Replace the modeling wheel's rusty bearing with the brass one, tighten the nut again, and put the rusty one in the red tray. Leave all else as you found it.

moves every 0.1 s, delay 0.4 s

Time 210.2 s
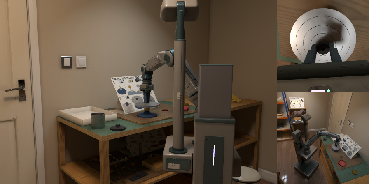C507 R515580702500600500552500585032e551500623

R501497499499521501500e462516484
R500496499500514501500e469514487
hold
hold
hold
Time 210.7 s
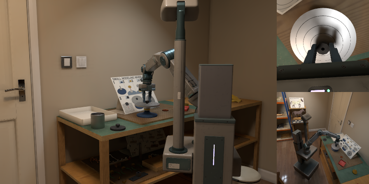C507 R515580702500600500592500540032e545501621

R500496499500500500515
hold
hold
hold
R501501499500490500500
R501501499500469500500
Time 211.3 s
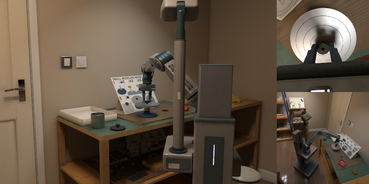C507 R515580702500600500595500532032e536505617

R501500500500452500500
R500500500500445500500
R500499500501445500500
R500499500501444500500
R500499500500444500500
